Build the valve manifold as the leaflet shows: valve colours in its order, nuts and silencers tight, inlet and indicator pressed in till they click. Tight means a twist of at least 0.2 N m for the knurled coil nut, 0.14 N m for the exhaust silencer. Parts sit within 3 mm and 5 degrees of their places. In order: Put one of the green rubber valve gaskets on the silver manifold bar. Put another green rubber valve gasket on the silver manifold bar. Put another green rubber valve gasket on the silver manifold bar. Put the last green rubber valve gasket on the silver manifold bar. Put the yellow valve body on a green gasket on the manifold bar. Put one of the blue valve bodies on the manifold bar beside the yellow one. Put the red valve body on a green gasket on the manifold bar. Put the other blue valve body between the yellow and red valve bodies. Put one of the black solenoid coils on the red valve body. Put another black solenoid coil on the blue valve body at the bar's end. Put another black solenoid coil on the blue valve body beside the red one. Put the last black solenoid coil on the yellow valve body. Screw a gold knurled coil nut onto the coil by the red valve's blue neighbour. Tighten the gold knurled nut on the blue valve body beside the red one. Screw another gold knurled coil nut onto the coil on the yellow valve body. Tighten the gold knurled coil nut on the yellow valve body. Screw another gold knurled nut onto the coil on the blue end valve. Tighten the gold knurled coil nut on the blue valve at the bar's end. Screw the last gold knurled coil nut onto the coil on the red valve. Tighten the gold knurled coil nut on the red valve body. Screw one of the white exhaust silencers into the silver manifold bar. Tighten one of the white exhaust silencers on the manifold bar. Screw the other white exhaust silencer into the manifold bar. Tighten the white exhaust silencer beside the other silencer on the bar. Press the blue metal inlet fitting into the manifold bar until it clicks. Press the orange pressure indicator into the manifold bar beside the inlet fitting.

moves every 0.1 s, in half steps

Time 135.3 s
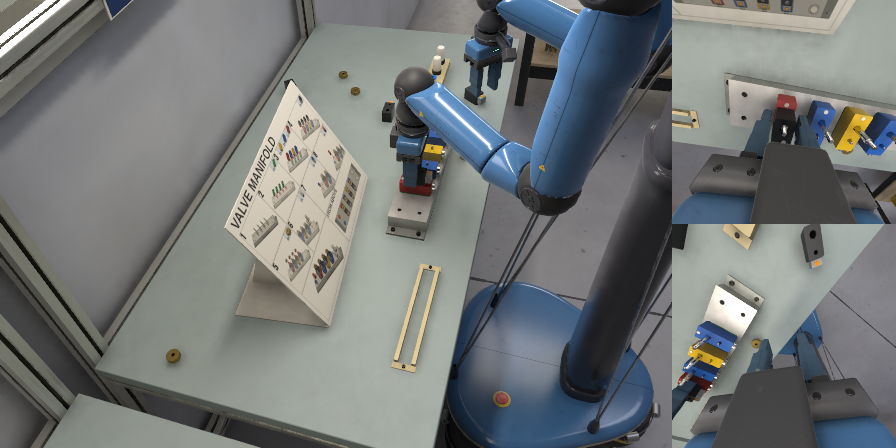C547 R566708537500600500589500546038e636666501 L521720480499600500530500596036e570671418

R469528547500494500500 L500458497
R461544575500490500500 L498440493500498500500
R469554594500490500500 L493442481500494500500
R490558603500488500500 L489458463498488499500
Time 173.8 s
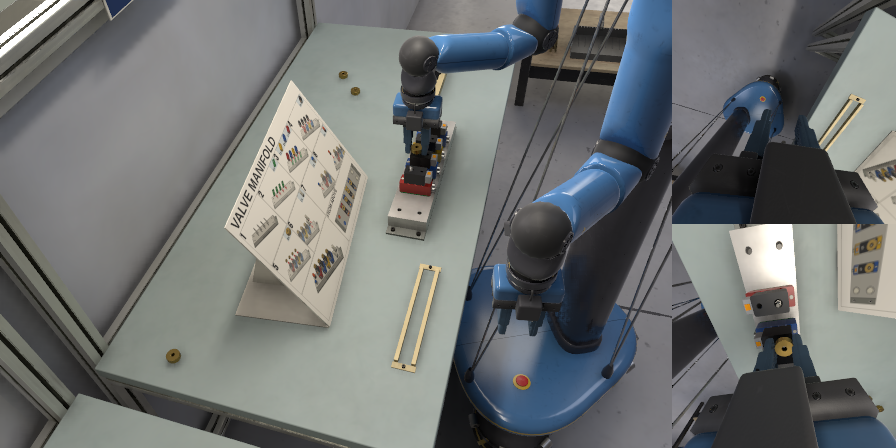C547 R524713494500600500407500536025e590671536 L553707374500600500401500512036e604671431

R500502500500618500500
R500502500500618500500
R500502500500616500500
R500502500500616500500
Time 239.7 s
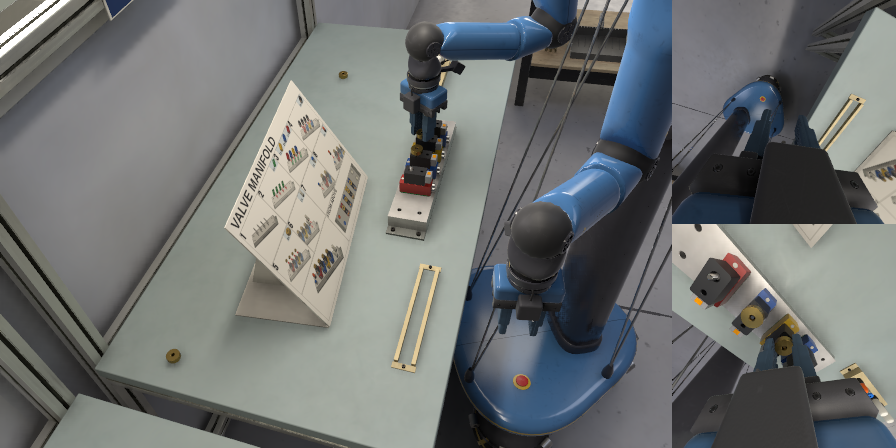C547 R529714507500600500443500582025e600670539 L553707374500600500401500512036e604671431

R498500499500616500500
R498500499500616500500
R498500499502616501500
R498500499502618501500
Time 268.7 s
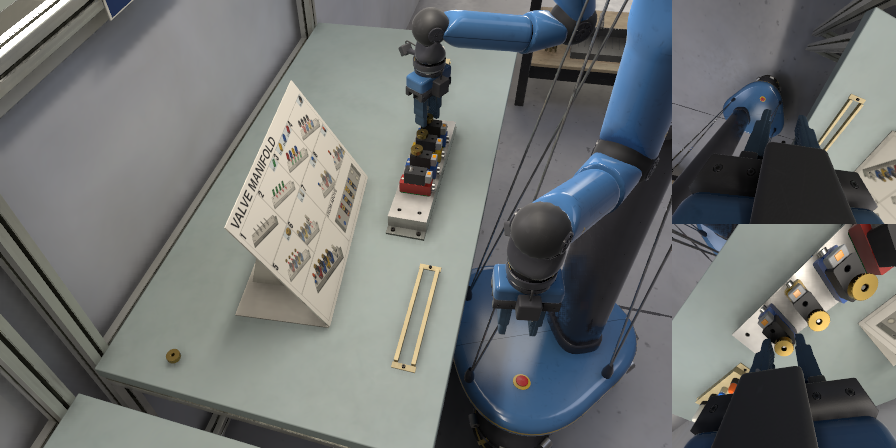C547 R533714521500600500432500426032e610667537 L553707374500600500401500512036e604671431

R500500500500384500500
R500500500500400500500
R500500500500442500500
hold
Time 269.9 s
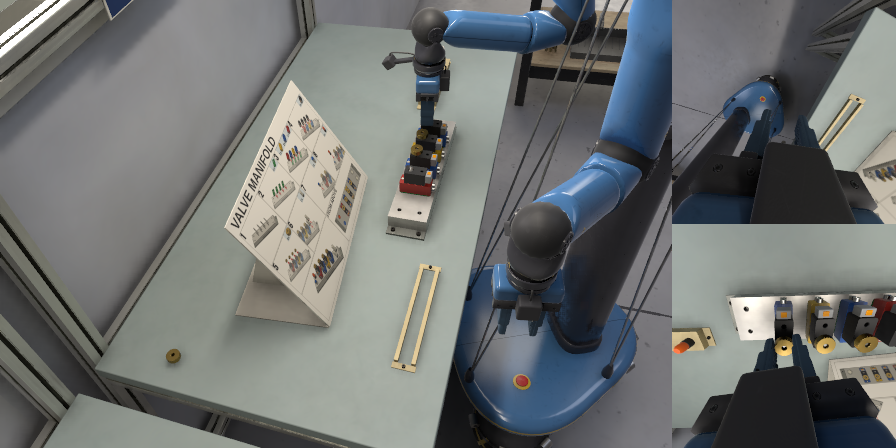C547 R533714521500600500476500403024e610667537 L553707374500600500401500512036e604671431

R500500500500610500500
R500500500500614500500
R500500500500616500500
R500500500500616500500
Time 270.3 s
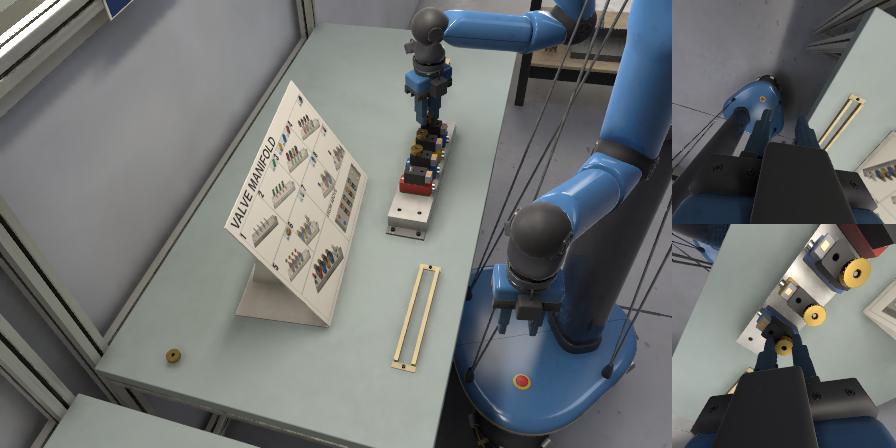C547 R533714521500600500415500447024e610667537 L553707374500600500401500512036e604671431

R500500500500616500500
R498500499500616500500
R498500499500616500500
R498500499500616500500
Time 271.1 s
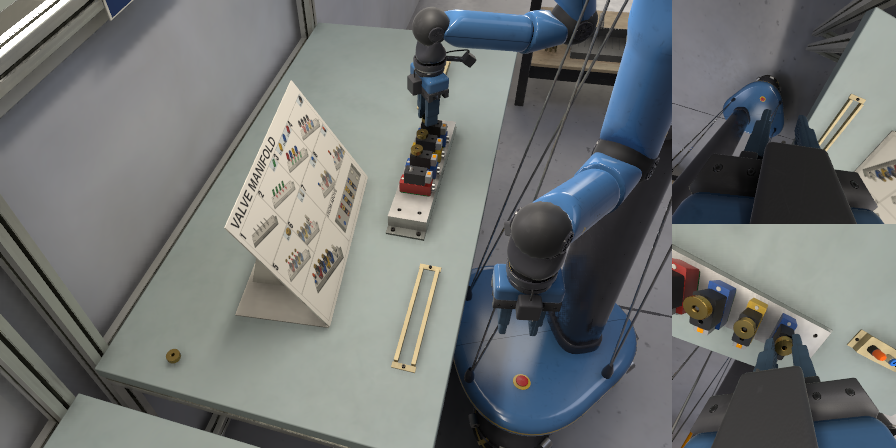C547 R533714521500600500476500597024e610667537 L553707374500600500401500512036e604671431

R498500499500616500500
R498500499501616498500
R498500499501616498500
R497500500500616500500
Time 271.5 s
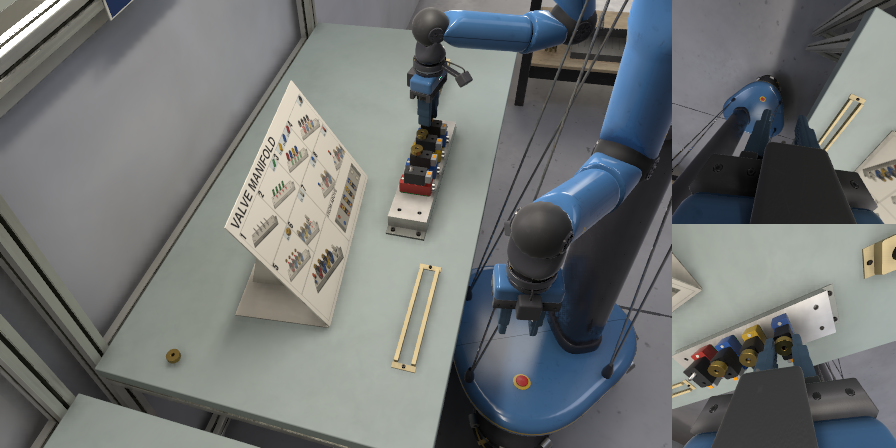C547 R533714521500600500550500587024e610667537 L553707374500600500401500512036e604671431

R497500500500616500500
R499500502500616500500
R499500502500616500500
R499500502500618500500
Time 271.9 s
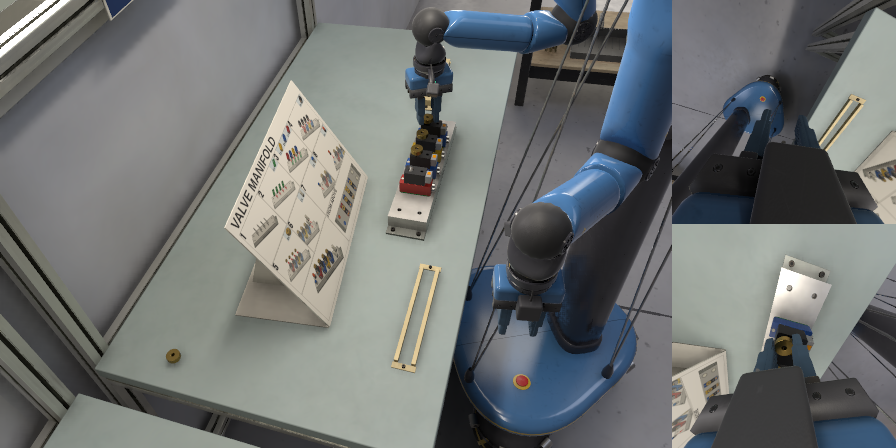C547 R533714520500600500600500505024e610667537 L553707374500600500401500512036e604671431

R500500500500616500500
R500500500500616500500
R500500500500616500500
R500500500500616500500
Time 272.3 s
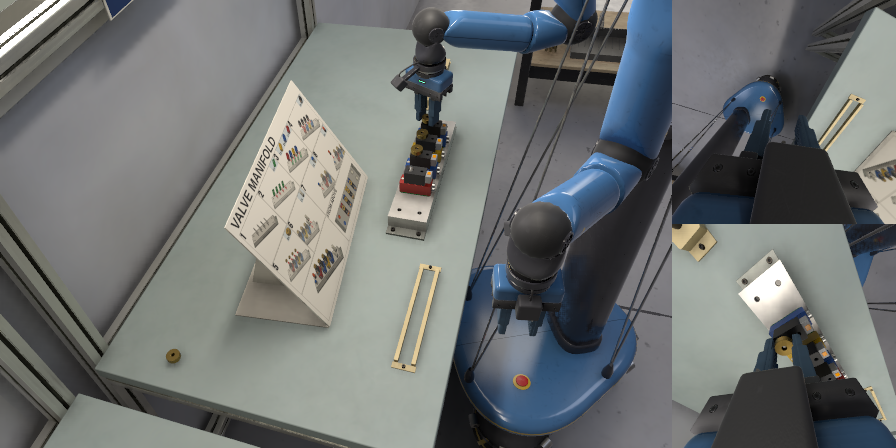C547 R533714520500600500567500426024e610667537 L553707374500600500401500512036e604671431

R500500500500582500500
R500500500500534500500
hold
hold
R500500500500500500510
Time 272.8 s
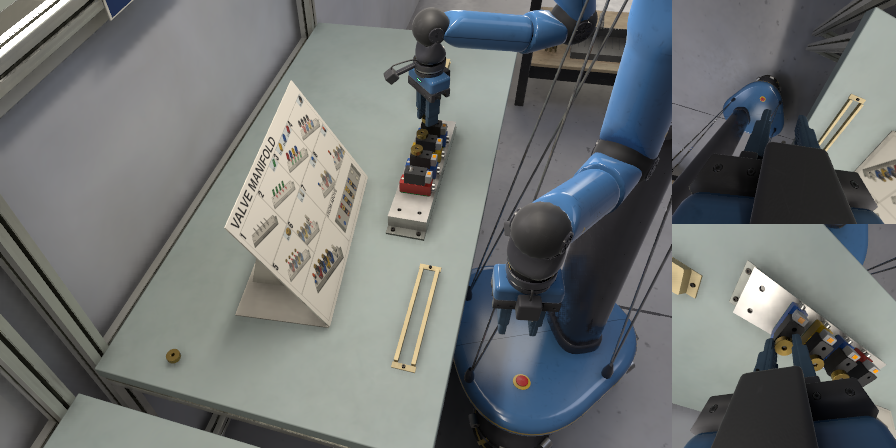C547 R533714521500600500546500411024e610667537 L553707374500600500401500512036e604671431

R500500500500500500508
hold
hold
R500500500500486500500
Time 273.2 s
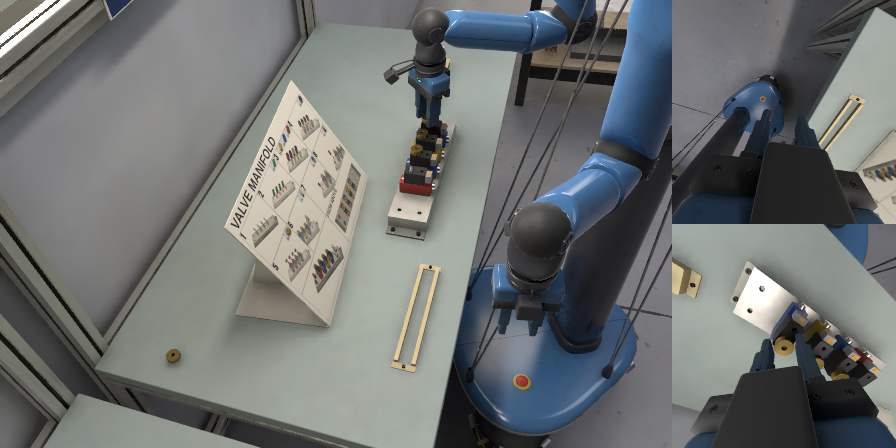C547 R533714521500600500546500411032e610667537 L553707374500600500401500512036e604671431

R500500500500440500500
R500500500500400500500
R500498500500386500500
R500498500500384500500
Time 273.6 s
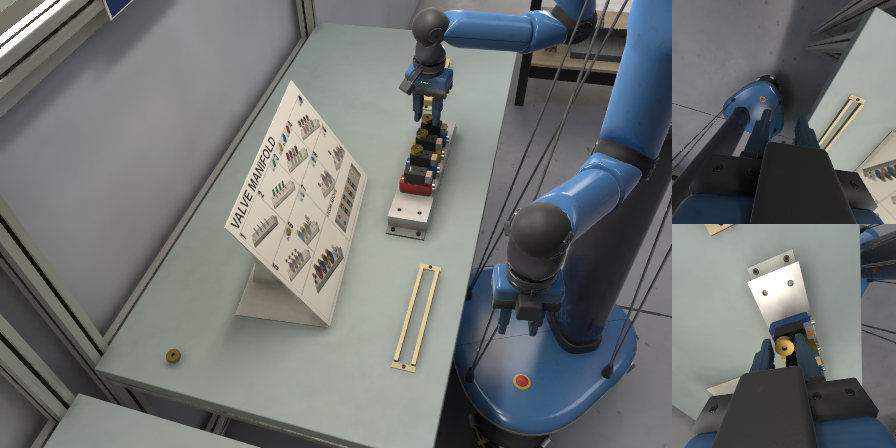C547 R533714520500600500594500466032e610667537 L553707374500600500401500512036e604671431

R500500500500384500500
R500500500500384500500
R500500500500384500500
R500500500500384500500
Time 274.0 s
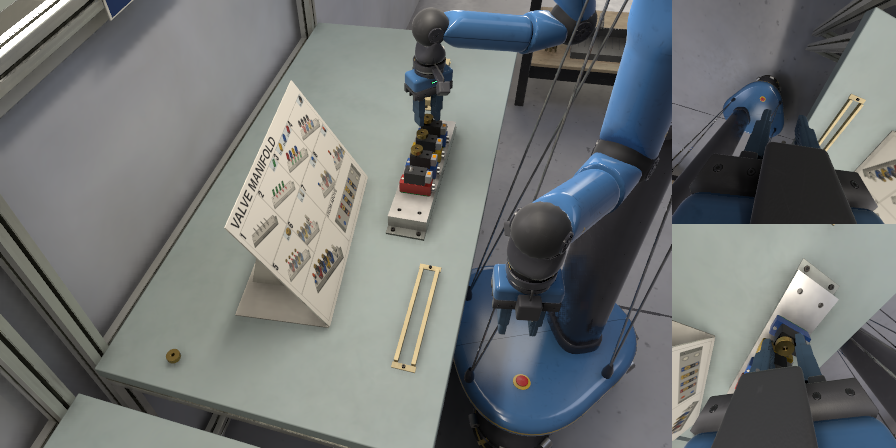C547 R533714520500600500586500551032e610667537 L553707374500600500401500512036e604671431

R500500500500384500500
R500500500500384500500
R502498501500384500500
R502498501500384500500
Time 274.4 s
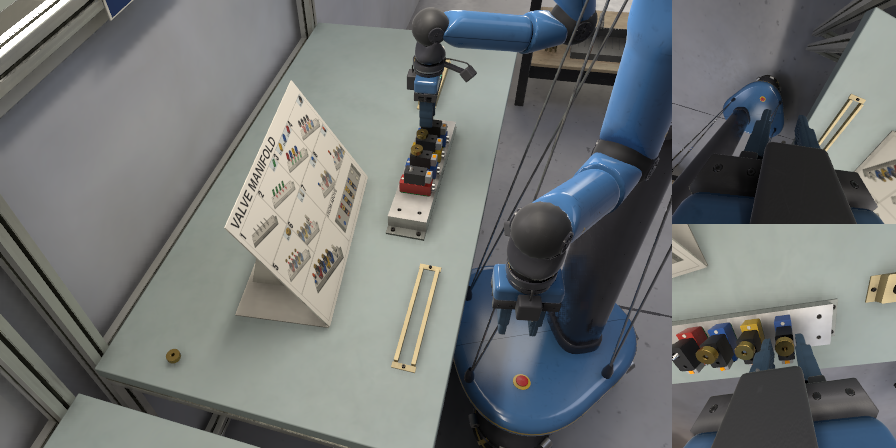C547 R533714521500600500515500599032e610667537 L553707374500600500401500512036e604671431

R500500500500384500500
R500500500500384500500
R500500500500384500500
R500500500500384500500
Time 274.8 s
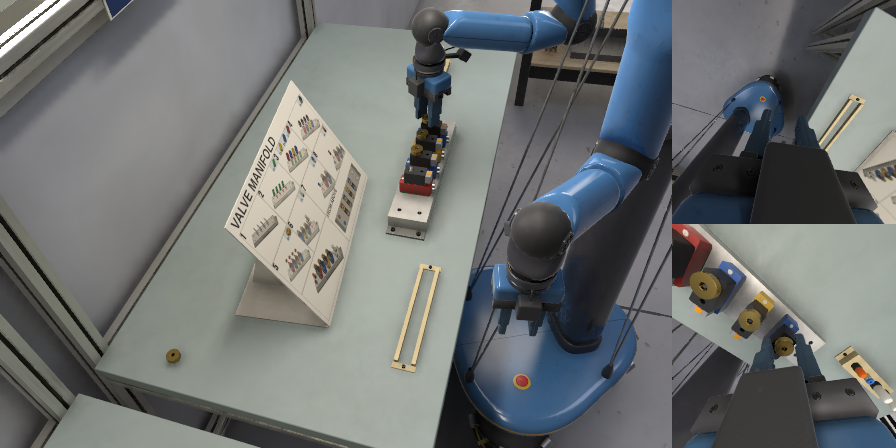C547 R533714521500600500433500574032e610667537 L553707374500600500401500512036e604671431

R500500500500384500500
R500500500500384500500
R500500500500384500500
R500498500500382500500
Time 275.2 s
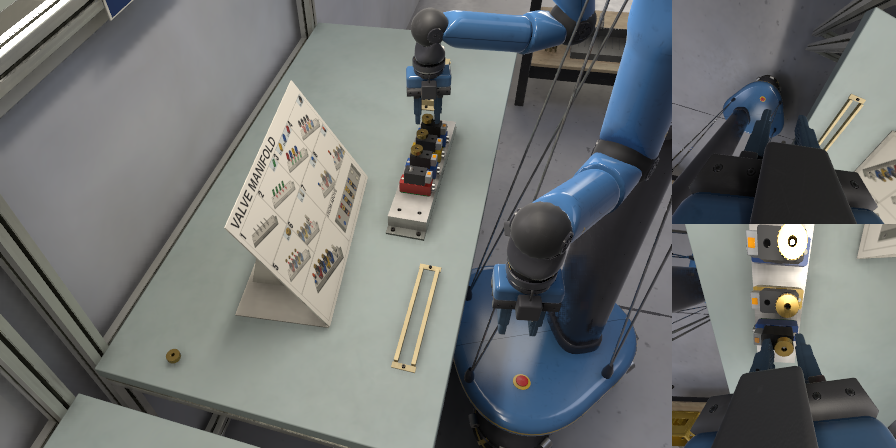C547 R533714521501600500400501495032e610667537 L553707374500600500401500512036e604671431

R500498500499384502500
R500500500499384502500
R500500500502384501500
R500500500502384501500
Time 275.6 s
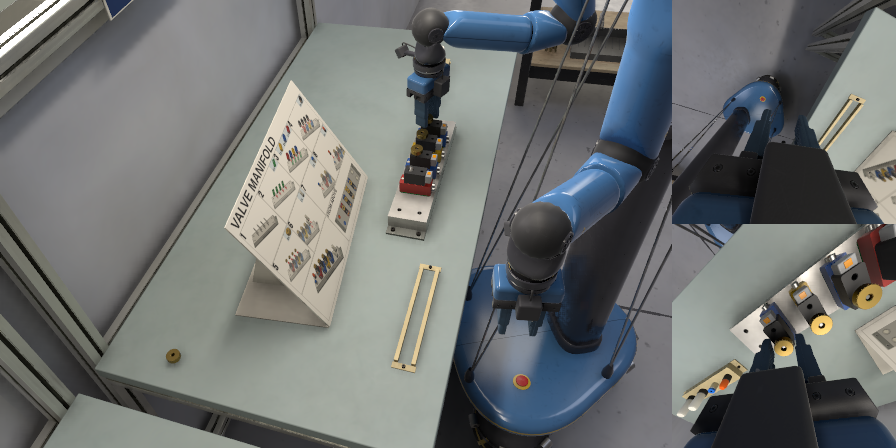C547 R533714521500600500432500426032e610667537 L553707374500600500401500512036e604671431

R500500500500384500500
R500500500500398500500
R500498500500442500500
hold
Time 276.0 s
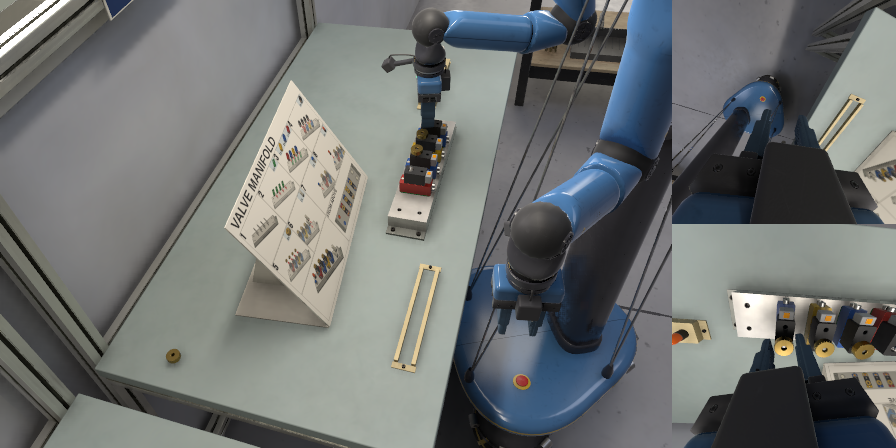C547 R533714520500600500495500400032e610667537 L553707374500600500401500512036e604671431

R500500500
hold
R500500500500500500468
hold
hold
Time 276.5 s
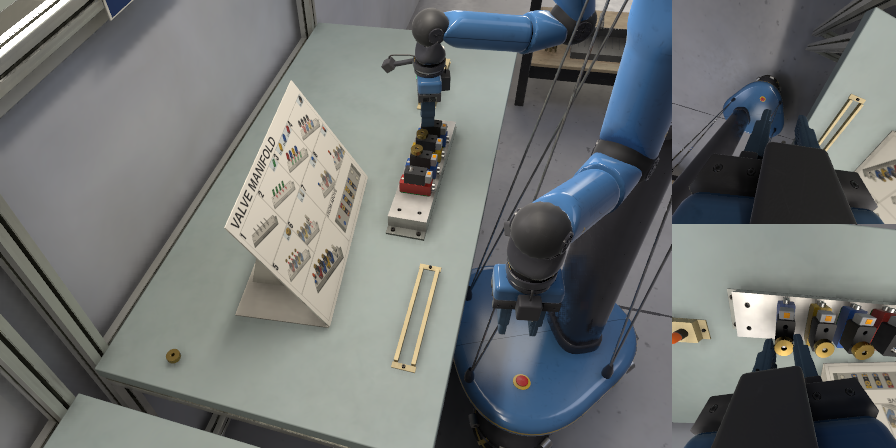C547 R533714521500600500495500400025e610667537 L553707374500600500401500512036e604671431

hold
hold
hold
R500500500500514500500
R500500500500558500500
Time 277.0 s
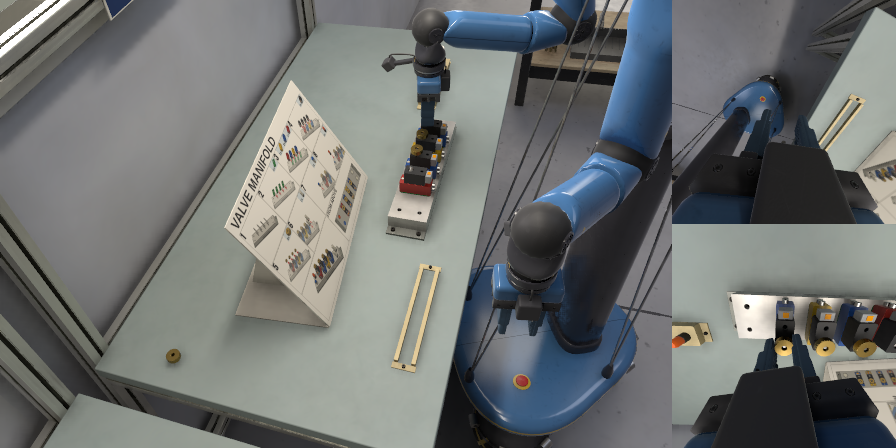C547 R533714521500600500485500401024e610667537 L553707374500600500401500512036e604671431

R500500500500598500500
R500500500500614500500
R500500500500618500500
R501500498500618500500
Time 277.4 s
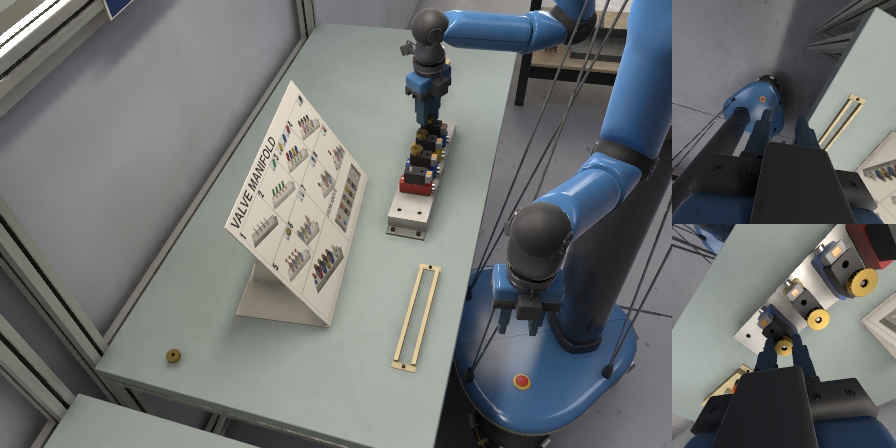C547 R533714521500600500415500447024e610667537 L553707374500600500401500512036e604671431

R501500498500616500500
R500500497500614500500
R498500499500616500500
R498500499500616500500
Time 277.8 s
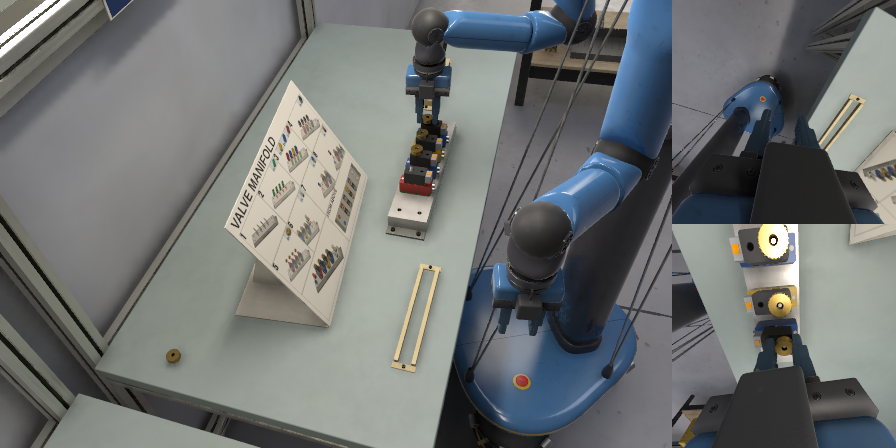C547 R533714521500600500405500532024e610667537 L553707374500600500401500512036e604671431

R498500499500616500500
R498500499500616500500
R498500499500618500500
R498500499500616500500
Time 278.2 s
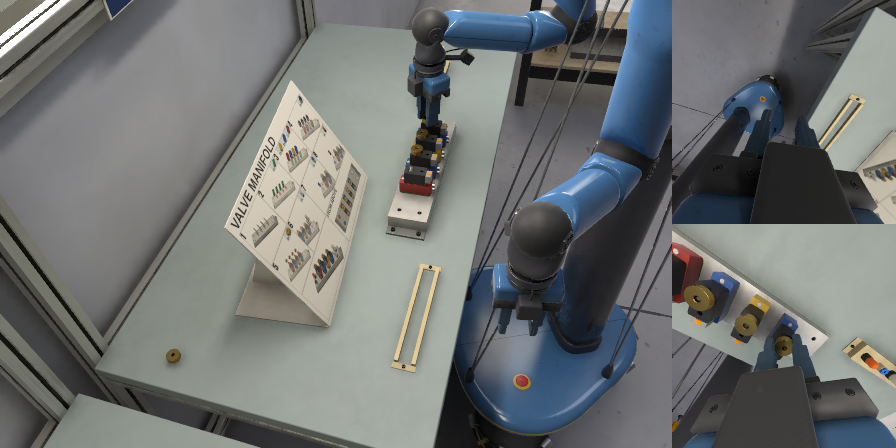C547 R533714521500600500465500594024e610667537 L553707374500600500401500512036e604671431

R498500499500616500500
R498500499500618500500
R498500499500618500500
R497500500500616500500
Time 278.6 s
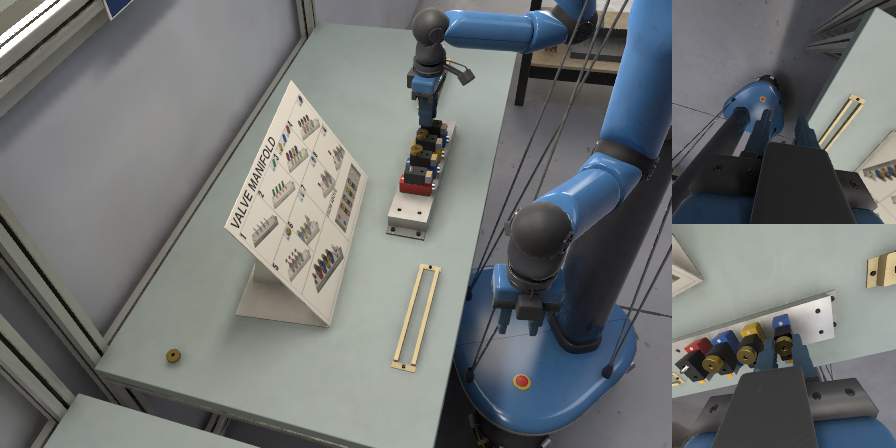C547 R533714521500600499550501586024e610667537 L553707374500600500401500512036e604671431

R497500500501616498500
R497500500501616498500
R499500502500616500500
R499500502500616500500
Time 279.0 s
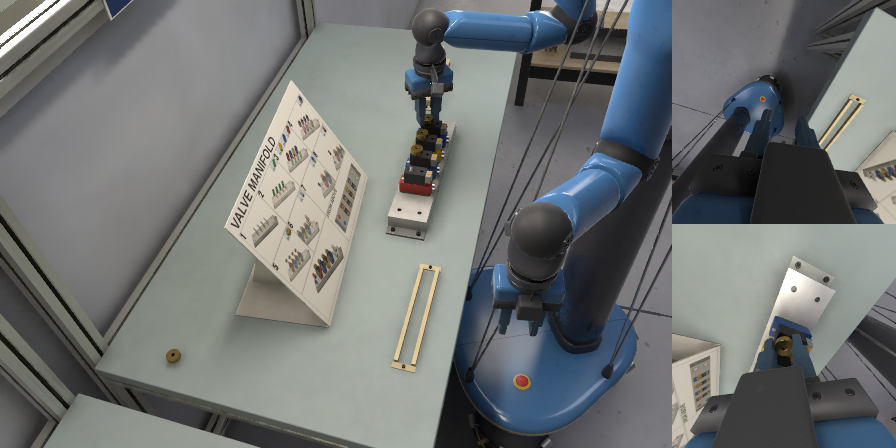C547 R533714520500600500599500516024e610667537 L553707374500600500401500512036e604671431

R499500502500616500500
R500500500500618500500
R500500500501618498500
R500500500501616498500
